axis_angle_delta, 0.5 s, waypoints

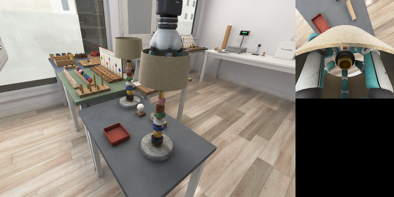R 568 61 367, 0 0 -100, 15 -99 0, 60, tips 0 -37 147, 36 -12 147, 23 31 147, -22 30 147, -35 -11 146. Base. Camera 241 -292 528, 53 71 -48, 81 -58 4

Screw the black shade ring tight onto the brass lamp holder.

position: 0.0 0.0 0.0; rotation: 0.00 0.00 1.00 58.7; gripper: 6.0; thumb: 0.0 0.0 0.0; index: 0.0 0.0 0.0; middle: -0.1 0.0 0.0; ring: 0.0 0.0 0.0; little: 0.0 0.0 0.0
base: 0.0 0.0 0.0
